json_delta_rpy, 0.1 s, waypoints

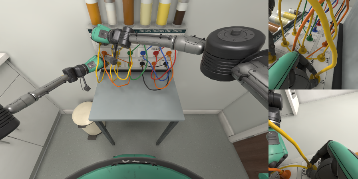R 657 184 251, 71 27 -65, 4 91 42, 4, tips 16 30 124, 16 53 125, 7 45 62, -10 43 56, -22 42 51. L 654 185 92, 73 -26 -63, -20 80 -57, 1, tips 11 -34 124, 16 -55 125, 6 -45 63, -10 -43 56, -22 -42 51. Base. Head 0 50. Camera 98 1 578, 60 0 -80, 0 -100 0

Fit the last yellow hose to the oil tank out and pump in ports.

{"right": {"position": {"x": -1.7, "y": 0.0, "z": -1.5}, "rotation": {"roll": 0.0, "pitch": -0.5, "yaw": 0.1}, "grip": 0.00, "thumb": {"thumb_x": 1.1, "thumb_y": 24.0, "thumb_z": -9.1}, "index": {"index_x": 4.1, "index_y": -20.7, "index_z": -9.4}, "middle": {"middle_x": 0.0, "middle_y": 0.0, "middle_z": -0.1}, "ring": {"ring_x": -0.5, "ring_y": 0.4, "ring_z": -0.5}, "little": {"little_x": 0.8, "little_y": -1.1, "little_z": 1.0}}, "left": {"position": {"x": -0.8, "y": 1.2, "z": -1.6}, "rotation": {"roll": 0.2, "pitch": 0.5, "yaw": 0.5}, "grip": 0.00, "thumb": {"thumb_x": 5.9, "thumb_y": -25.3, "thumb_z": -9.5}, "index": {"index_x": 3.5, "index_y": 21.0, "index_z": -9.0}, "middle": {"middle_x": 0.0, "middle_y": 0.0, "middle_z": 0.1}, "ring": {"ring_x": -0.2, "ring_y": 0.5, "ring_z": 0.3}, "little": {"little_x": 0.7, "little_y": 0.7, "little_z": 0.1}}, "base": {"forward": 0.6, "left": 0.0, "turn_left": 0.0}}
